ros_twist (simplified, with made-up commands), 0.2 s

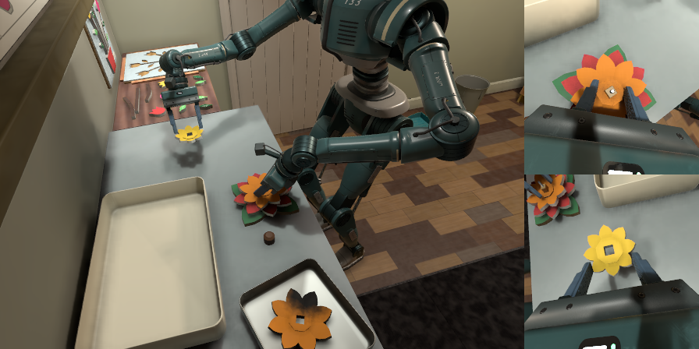R 607 -79 117, 8 57 -82, 99 -15 -1, 70. L 484 220 54, 34 -48 -81, -80 -60 2, 46. Base. Camera 737 822 702, -28 -68 -68, -90 43 -5

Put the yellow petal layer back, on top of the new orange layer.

right_twist: {linear: {x: 0.000, y: 0.000, z: 0.000}, angular: {x: 0.00, y: 0.00, z: 0.00}}
right_gripper: {position: 0.068}
left_twist: {linear: {x: 0.001, y: 0.000, z: -0.003}, angular: {x: 0.00, y: 0.00, z: 0.00}}
left_gripper: {position: 0.044}
cmd_vel: {linear: {x: 0.000, y: 0.000}, angular: {z: 0.00}}
